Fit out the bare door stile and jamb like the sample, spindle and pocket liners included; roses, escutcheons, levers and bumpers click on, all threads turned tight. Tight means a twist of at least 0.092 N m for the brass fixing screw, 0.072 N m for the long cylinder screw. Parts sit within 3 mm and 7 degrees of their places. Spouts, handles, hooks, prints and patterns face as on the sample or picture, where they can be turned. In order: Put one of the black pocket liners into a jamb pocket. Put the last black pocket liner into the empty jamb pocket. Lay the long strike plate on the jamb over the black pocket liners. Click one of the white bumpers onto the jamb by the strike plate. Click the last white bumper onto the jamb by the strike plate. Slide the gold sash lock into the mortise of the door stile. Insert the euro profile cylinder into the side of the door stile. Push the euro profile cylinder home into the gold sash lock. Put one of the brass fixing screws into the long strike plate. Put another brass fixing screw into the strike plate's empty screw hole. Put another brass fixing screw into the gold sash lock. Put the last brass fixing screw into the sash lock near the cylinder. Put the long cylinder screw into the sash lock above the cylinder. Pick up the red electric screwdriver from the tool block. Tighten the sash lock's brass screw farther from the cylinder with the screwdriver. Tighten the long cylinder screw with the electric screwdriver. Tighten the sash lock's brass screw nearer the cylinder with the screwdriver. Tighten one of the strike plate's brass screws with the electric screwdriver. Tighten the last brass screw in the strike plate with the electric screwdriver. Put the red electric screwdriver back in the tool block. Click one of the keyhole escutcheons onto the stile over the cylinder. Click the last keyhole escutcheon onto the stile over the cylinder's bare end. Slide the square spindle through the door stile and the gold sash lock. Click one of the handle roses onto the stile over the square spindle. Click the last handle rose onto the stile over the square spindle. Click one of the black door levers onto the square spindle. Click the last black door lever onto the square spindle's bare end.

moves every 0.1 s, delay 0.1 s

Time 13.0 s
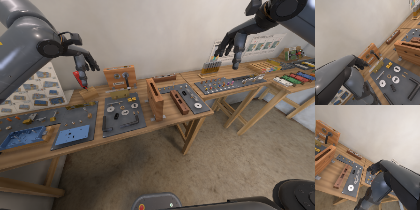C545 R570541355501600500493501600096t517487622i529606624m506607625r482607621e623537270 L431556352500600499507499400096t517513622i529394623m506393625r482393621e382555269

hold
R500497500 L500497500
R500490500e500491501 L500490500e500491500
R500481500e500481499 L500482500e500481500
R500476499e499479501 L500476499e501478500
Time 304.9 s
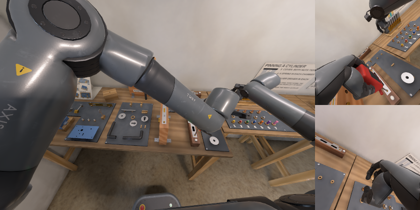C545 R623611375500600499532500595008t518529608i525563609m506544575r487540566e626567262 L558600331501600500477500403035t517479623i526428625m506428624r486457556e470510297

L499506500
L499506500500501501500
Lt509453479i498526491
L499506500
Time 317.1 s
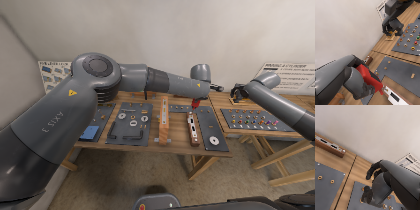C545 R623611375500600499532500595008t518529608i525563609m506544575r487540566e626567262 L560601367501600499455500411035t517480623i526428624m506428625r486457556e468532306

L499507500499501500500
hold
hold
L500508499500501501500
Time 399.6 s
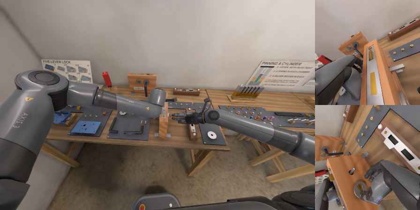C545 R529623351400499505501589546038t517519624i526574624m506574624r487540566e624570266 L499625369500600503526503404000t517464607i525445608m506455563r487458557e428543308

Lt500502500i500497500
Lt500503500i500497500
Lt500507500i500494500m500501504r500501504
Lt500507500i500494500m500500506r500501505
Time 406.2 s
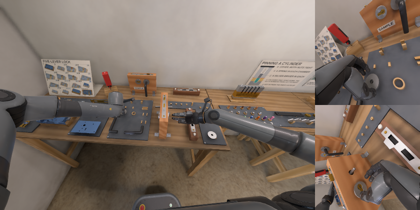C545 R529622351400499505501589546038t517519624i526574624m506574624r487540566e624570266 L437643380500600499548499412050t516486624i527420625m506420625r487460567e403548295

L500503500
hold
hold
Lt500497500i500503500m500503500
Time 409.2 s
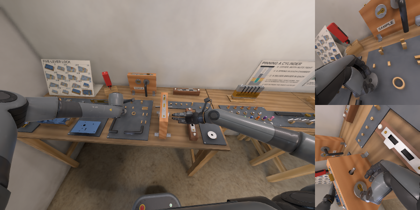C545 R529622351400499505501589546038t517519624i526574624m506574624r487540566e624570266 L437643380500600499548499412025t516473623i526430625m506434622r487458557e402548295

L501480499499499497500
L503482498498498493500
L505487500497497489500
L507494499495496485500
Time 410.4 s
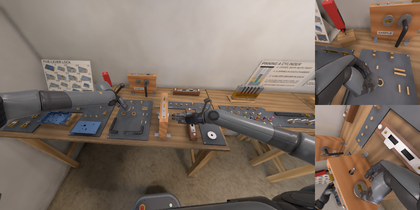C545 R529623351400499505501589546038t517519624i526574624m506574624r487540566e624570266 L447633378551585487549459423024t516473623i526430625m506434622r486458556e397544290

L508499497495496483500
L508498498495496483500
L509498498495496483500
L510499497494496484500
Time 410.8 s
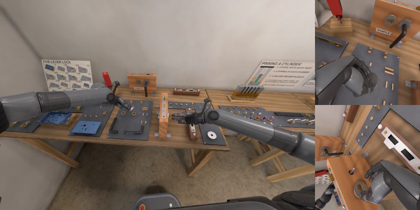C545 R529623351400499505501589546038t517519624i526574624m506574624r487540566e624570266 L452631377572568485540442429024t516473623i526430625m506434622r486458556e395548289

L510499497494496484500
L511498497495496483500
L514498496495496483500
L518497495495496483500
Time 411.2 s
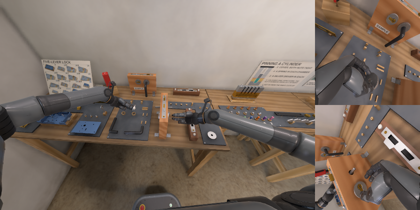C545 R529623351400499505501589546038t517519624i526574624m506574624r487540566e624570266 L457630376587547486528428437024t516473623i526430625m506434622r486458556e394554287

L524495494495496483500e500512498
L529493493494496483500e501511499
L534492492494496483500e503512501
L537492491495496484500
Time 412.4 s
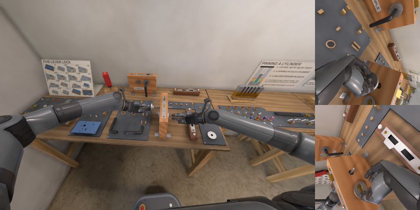C545 R529623351400499505501589546038t517519624i526574624m506574624r487540566e624570266 L488623370600500493497413451024t516473623i526429625m506434622r486458556e397565288

hold
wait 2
L506499499500499500500
L512499498
L517498498501498500500
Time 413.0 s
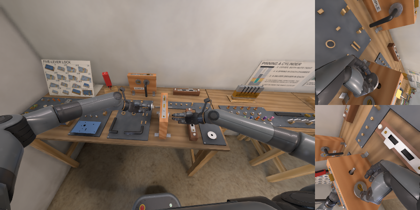C545 R529623351400499505501589546038t517519624i526574624m506574624r487540566e624570266 L489623370600500494497413451024t516473623i526429625m506434622r486458556e398565289

L518498498
L515499498500498500500
L512499498
L507499499
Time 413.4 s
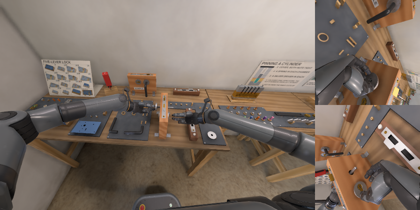C545 R529623351400499505501589546038t517519624i526574624m506574624r487540566e623570266 L495623369600500497499413450024t516473623i526429625m506434622r486458556e400563291

L504499500
hold
hold
L500500499
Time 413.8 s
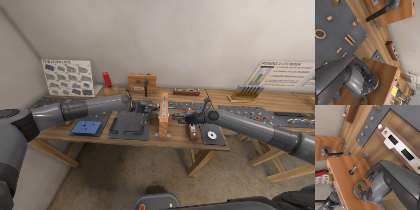C545 R529623351400499505501589546038t517519624i526574624m506574624r487540566e624570266 L498622369600500497499413450024t516473623i526429625m506434622r486458556e401562292

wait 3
L500500500
L501500500
L502500500
L503500500
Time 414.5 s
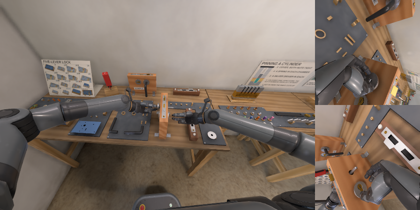C545 R529623351400499505501589546038t517519624i526574624m506574624r487540566e624570266 L498622369600501497499413450024t516473623i526429625m506434622r486458556e401562292

hold
L501500499
L502500499e502495503
Le502494503
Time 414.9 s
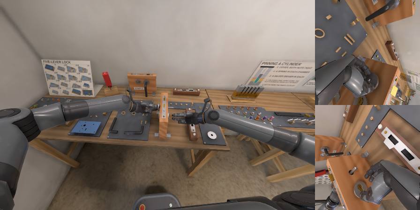C545 R529623351400499505501589546038t517519624i526574624m506574624r487540566e624570266 L499623369600500497499413450024t516473623i526429625m506434622r486458556e401562292

L503500500
L502500500
hold
L500499500
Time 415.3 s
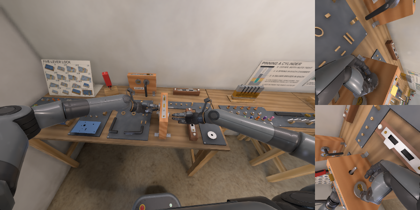C545 R529623351400499505501589546038t517519624i526574624m506574624r487540566e624570266 L500622369600500497499413450024t516473623i526429625m506434622r487458556e402561293

hold
hold
hold
L502500500500499500500
L504500500
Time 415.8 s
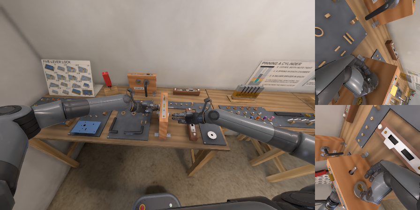C545 R529623351400499505501589546038t517519624i526574624m506574624r487540566e624570266 L500622369600501497499413450024t516473623i526429625m506434622r487458556e402561294

L505500500
L507500499
L509500499
L511499499
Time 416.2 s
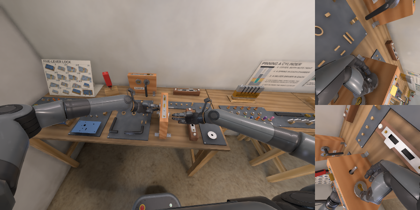C545 R529623351400499505501589546038t517519624i526574624m506574624r487540566e624570266 L501622369600500498499413450024t516473623i526430625m506434622r486458556e403560294

L512499499
R503500500 L512499499
hold
R504501500
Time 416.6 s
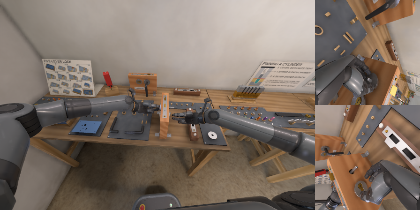C545 R530623351400499505501589546038t517519624i526574624m506574624r487540566e625570266 L502622369600500498500413450025t516473623i526430625m506434622r486458556e404560295

L511499500500501501500
hold
hold
R502500501 L507499500t502487497i499511498m500499501r500499501
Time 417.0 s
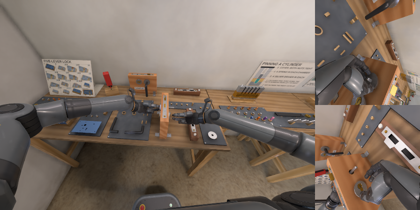C545 R530623351400499505501589546038t517519624i526574624m506574624r487540566e625570266 L502622369600501498499413450025t515473623i526430625m506434622r486458556e404560295

L501499500t502494498i500505498m500497501r500501504
L496499500t501503500i500499499m500493502r500503507
R500500500 L489500501t501507500i500496499m500493502r500501506
R498500500 L479500501t501508501r500500506
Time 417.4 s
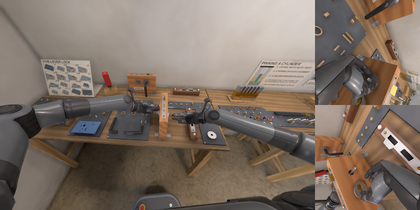C545 R529623351400499505501589546038t517519624i526574624m506574624r487540566e624570266 L500622369600501497500413450026t516473623i526429625m506431623r487459560e402560294

R497500500 L473500501500499500500r500500504
R497500500 L477500501t500502500
L486500500
R501500500 L495500500r500500501
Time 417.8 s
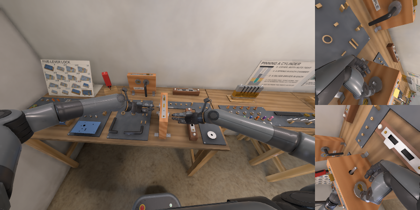C545 R529623351400499505501589546038t517519624i526574624m506574624r487540566e624570266 L491622370600501498500413450038t516481624i526426624m506427625r487460566e398562290

R502500500 L499500500
hold
R501500499
R501500499 L500500500
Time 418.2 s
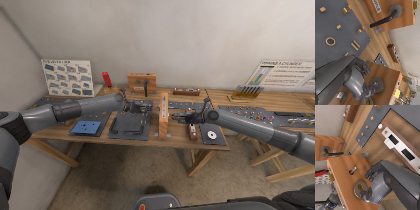C545 R529623351400499505501589546038t517519624i526574624m506574624r487540566e623570266 L489622370600501498500413450037t517480623i526426624m506427625r487460567e397562289

hold
hold
hold
R502500500502498499500t500494500i501505500m500505500
R505500499504496498500i501506500m500506500
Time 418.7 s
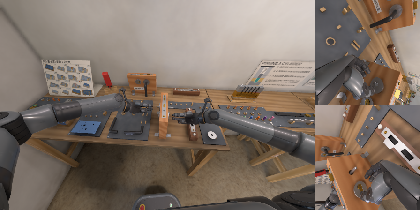C545 R529623351400499505501589546038t517519624i526574624m506574624r487540566e624570266 L490622370600501498500413450037t517480623i526426624m506427625r487460567e397562289

R509501498506494496500
R512502498509491494500
R514502498511489493500
R515502497512488492500
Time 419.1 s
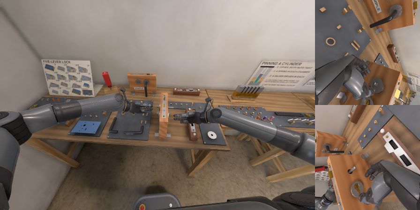C545 R533623350400504496501584554049t517514624i527580624m506580624r487540566e624570265 L490622370600501498500413450037t517480623i526426624m506427625r487460567e397562289

R516502496512488492500
R516501497512488492500 L500500500
R515501497512488492500
R515502496512488492500
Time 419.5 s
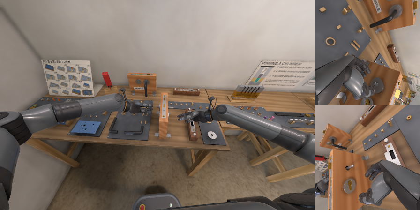C545 R539625348404518480499573568050t517514624i527580624m506580624r487540566e624570263 L490622370600501498500413450037t517480623i526426624m506427625r487460567e397562289

R515502496512488493500
R515501496512488493500
R515501497512488492500
R515502496512488492500
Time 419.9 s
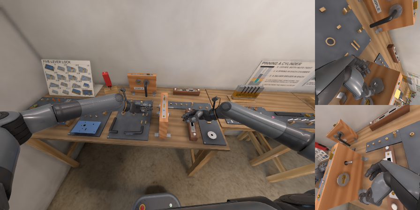C545 R545626346410531469495562578050t517514624i527580624m506580624r487540566e625570262 L490622370600501498500413450037t517480623i526426624m506427625r487460567e397562289

R515501496512488492500
R514501496512488492500
R514501496512488492500
R514502495512488492500
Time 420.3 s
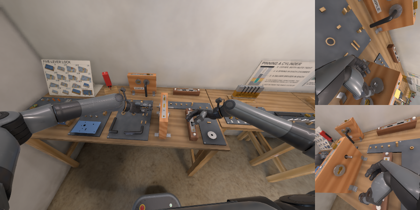C545 R553627344423550460485546587050t517514624i527580624m506580624r487540566e626568261 L490622370600501498500413450037t517480623i526426624m506427625r487460567e397562289

R515502495511487492500
R515501495511487492500
R514501496512488493500
R514502495512488493500e503489495
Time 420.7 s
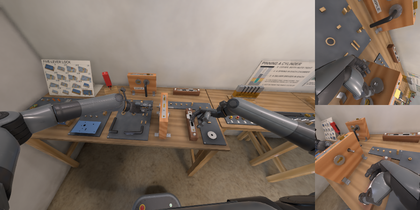C545 R559628342435563457474535590050t517514624i527580624m506580624r487540566e627566259 L490622370600501498500413450037t517480623i526426624m506427625r487460567e397562289

R514502495512488492500e503488495
R514501494512488492500
R514501494512488492500
R514502494512488492500
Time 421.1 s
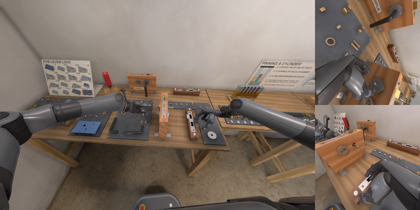C545 R566630340453579460460521589050t517514624i527580624m506580624r487540566e628562257 L490623370600501498500413450037t517480623i526426624m506427625r487460567e397562289

R514502494512488492500
R514502494512488492500
R515502495512488492500
R514503494512488493500
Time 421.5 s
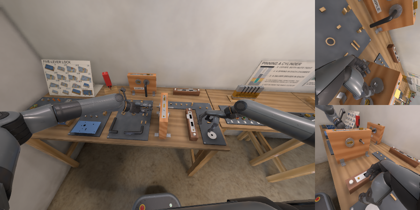C545 R573631338470590469446511583050t517514624i527580624m506580624r487540566e629557253 L490623370600501498500413450037t517480623i526426624m506427625r487460567e397562289

R514503494512488493500
R514502493511488492500
R514502493512488492500
R514503494512488492500
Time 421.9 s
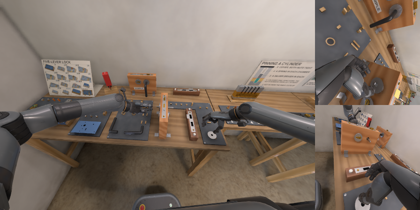C545 R580632335485597481432504573050t517514624i527580624m506580624r487540566e629552250 L490623370600501498500413450037t517480623i526426624m506427625r487460567e397562289

R513503494510489493500
R511502495509491494500e499485496
R508502496507493496500e499487497
R505501498504496497500e499492499
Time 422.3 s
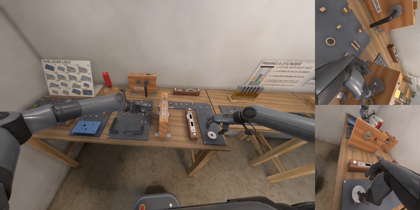C545 R585634334497600496421500562050t517514624i527580624m506580624r487540566e629545247 L490623370600501498500413450037t517480623i526426624m506427625r487460567e397562289

R503500499502498498500
R502500499
hold
hold
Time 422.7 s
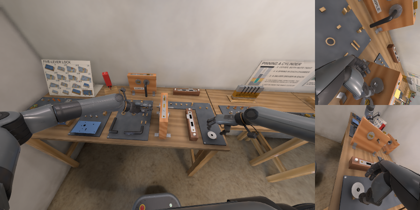C545 R587634333500600500418500558050t517514624i527580624m506580624r487540566e629543246 L490623370600501498500413450037t517480623i526426624m506427625r487460567e397562289

hold
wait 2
R500506500
R500513500
R500519500
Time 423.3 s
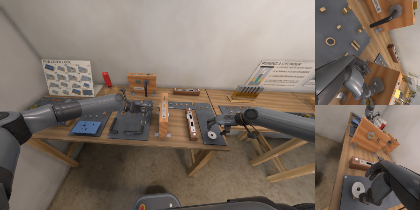C545 R587635333500600500419500558050t517514624i527580624m506580624r487540566e629544247 L490623370600501498500413450037t517480623i526426624m506427625r487460567e397562289

R500521500
R499517500
R499511500500500499500
R500506500
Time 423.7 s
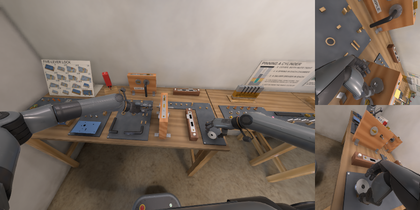C545 R587643333500600499419500558050t517514624i527580624m506580624r487540566e630552246 L490623370600501498500413450037t517480623i526426624m506427625r487460567e397562289

R500503500
hold
hold
Rt500504500i500497500m500497500
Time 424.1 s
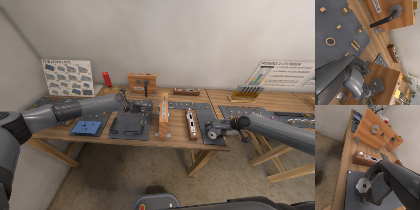C545 R587645333501600499419501558050t517514624i527580624m506580624r487540566e630554247 L490623370600501498500413450037t517480623i526426624m506427625r487460567e397562289

Rt500507500i500495500m500495500
hold
Rt500505500i500496500m500495500
Rt500504500i500496500m500495500
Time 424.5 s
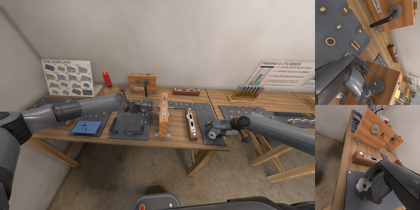C545 R587645333501600499419501558039t517520624i526575624m506576624r487540566e630554247 L490623370600501498500413450037t517480623i526426624m506427625r487460567e397562289

Ri500496500m500495500
Rt500503500i500496500m500495500
Rt500504500i500496500m500501500
Rt500499500i500496500
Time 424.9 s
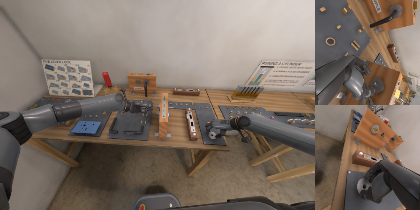C545 R587645333501600499419501558032t517522624i526571624m506571625r487540566e630554247 L490623370600501498500413450037t517480623i526426624m506427625r487460567e397562289

Ri500496501
Ri500496500
Ri500495500
Ri499494500
